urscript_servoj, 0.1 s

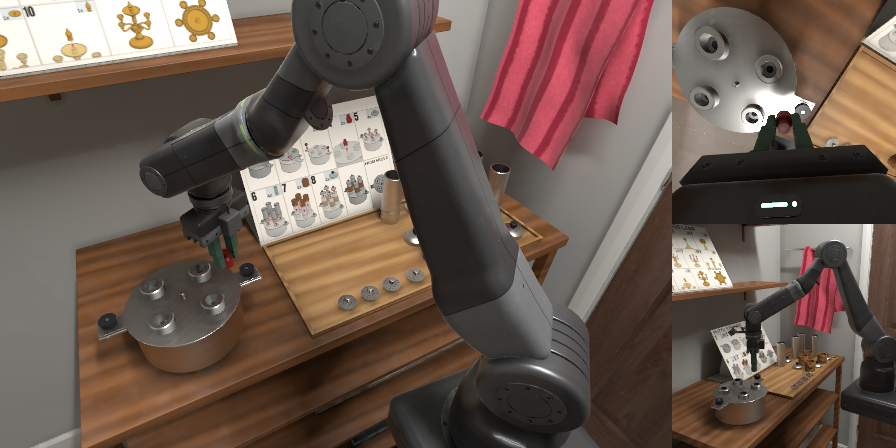R joints -45 39 81 0 60 8, 472 322 174, 0 0 -100, 60 -80 0, 22. Torso joints 494. Base. Camera -124 322 703, 73 -27 -63, -35 -94 -1
servoj([-0.7869, 0.6769, 1.4153, 0.0002, 1.0495, 0.1459])
rq_move(203)
set_torso([0.494])
set_base([0.000, 0.000, 0.0000])

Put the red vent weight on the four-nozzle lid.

servoj([-0.8491, 0.7233, 1.3152, 0.0045, 1.0999, 0.2056])
rq_move(232)
